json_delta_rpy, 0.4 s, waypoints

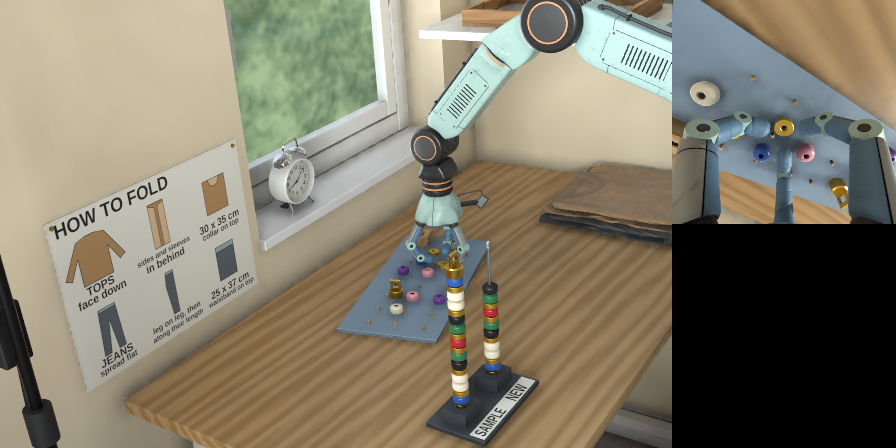R 569 11 24, -1 0 -100, -25 97 0, 34, tips 0 -25 132, 21 12 133, -22 13 133. Base. Camera -259 1373 817, 57 -72 -40, -80 -59 -10

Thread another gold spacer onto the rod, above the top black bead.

{"arm": {"position": {"x": 0.0, "y": 0.0, "z": -17.6}, "rotation": {"roll": 0.0, "pitch": -0.1, "yaw": 0.0}, "thumb": {"thumb_x": 0.0, "thumb_y": 0.1, "thumb_z": 0.0}, "index": {"index_x": -0.1, "index_y": 0.0, "index_z": 0.1}, "middle": {"middle_x": -0.6, "middle_y": -0.5, "middle_z": -0.4}}, "base": {"forward": -0.1, "left": 0.1, "turn_left": 0.0}}
